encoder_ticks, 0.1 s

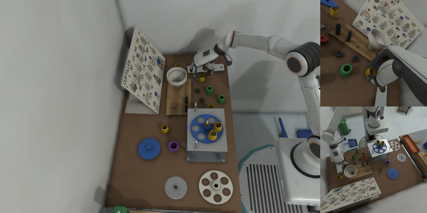R joints 56 38 83 31 53 -100, 539 -495 39, 1 0 -100, 100 1 1, 26, tips 22 43 177, 33 90 178, 9 89 177, -14 57 87, -30 57 78. Torso joints 376. Base. Camera 596 445 1173, 13 -53 -84, -99 -8 -10
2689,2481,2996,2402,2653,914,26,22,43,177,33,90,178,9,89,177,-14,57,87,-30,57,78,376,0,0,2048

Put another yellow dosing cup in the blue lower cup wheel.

2689,2481,2996,2402,2653,914,11,23,54,174,32,84,176,8,83,175,-14,58,83,-30,57,75,376,0,0,2048
